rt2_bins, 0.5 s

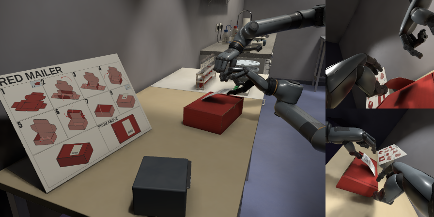R 549 -124 133, 7 25 -97, 27 93 26, 16, tips 17 24 123, 26 69 125, 6 44 75, -13 40 67. L 484 14 146, 82 38 -43, -39 -16 -90, 42, tips 16 -16 124, 26 -75 125, 6 -75 125, -13 -41 66. Base. Camera 186 910 404, 51 -78 -36, -84 -55 -1

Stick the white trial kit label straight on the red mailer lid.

0 136 168 127 108 134 137 211 128 128 128 128 128 128 128 128 128 128 128 128 128 128 119 129 130 128 142 129 128 128 128 128 128 128 128 128 128 128 128 128 128 128
